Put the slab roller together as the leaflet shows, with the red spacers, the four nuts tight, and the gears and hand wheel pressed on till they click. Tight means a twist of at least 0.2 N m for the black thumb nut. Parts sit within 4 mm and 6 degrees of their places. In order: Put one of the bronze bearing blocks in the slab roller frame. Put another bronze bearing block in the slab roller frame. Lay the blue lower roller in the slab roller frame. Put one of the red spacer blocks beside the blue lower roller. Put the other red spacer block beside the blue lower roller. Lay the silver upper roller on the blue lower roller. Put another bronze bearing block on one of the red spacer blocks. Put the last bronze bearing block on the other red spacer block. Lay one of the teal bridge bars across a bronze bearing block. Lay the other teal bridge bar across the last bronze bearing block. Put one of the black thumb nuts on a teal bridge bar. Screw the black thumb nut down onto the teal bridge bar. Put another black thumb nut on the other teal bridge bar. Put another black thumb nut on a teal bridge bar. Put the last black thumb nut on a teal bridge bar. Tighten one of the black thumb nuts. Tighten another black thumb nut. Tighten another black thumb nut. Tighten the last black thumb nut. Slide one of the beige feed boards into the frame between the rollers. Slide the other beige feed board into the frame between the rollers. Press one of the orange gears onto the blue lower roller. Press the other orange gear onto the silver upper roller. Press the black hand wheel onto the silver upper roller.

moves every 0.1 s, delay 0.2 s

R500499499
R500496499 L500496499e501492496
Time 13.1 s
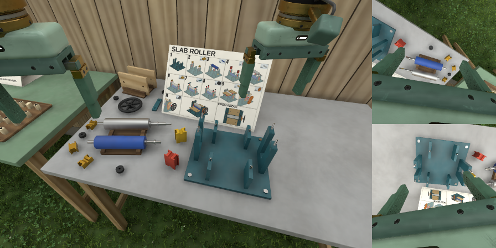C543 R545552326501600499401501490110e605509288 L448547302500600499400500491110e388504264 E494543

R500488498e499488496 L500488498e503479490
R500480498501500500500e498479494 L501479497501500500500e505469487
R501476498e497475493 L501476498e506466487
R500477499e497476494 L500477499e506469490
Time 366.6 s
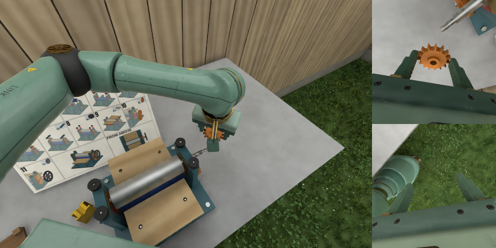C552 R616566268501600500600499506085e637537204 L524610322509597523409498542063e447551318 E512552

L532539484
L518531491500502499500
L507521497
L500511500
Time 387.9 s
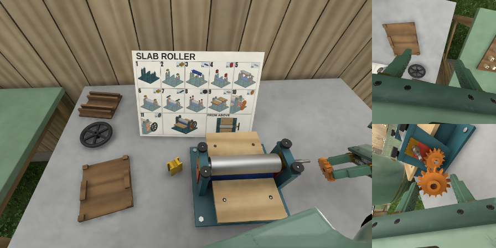C552 R596612297405531495518567572062e625580234 L401569270500600503400500502086e365533209 E484552

R489492502501500517500
R494496501500500509500
R498499500500500503500
hold
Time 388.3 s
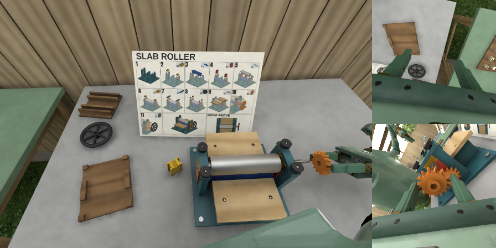C552 R591608299400502495498567574062e623583237 L401569270500600503400500502086e365533209 E484552

hold
R493500502499499500500
R488500503499498499500
R490500503
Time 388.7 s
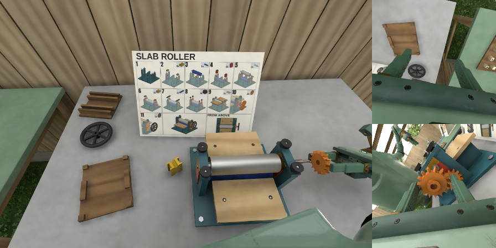C552 R591608299400499495496567574062e622584238 L401569270500600503400500502086e365533209 E484552

hold
hold
hold
R497499499500501501500
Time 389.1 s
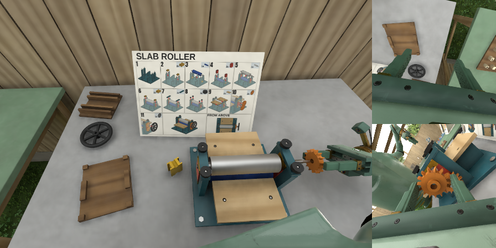C552 R587608300400500494495568573062e621585238 L401569270500600503400500502086e365533209 E484552

R494499499
R493499499
R493499500
R493500500
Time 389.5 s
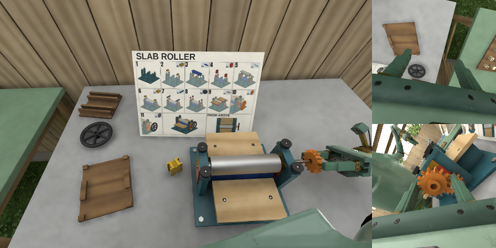C552 R586608300400499494495568573062e620587237 L401569270500600503400500502086e365533209 E484552

R494500499
R494500499
R494499499
R496499500
